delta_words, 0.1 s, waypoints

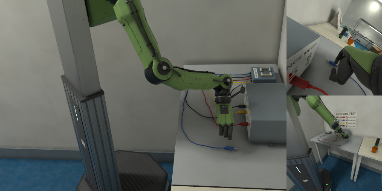R 257 1027 1176, 7 99 -14, -17 -12 -98, 7, tips 18 31 107, 18 63 108, 7 44 74, -10 40 66. Base. Camera 1061, -5 56 83, 100 9 0

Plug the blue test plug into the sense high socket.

R left 2 near 1 tipaway 0 open 1t500500501i500501500m500500500r500500499 B500500458
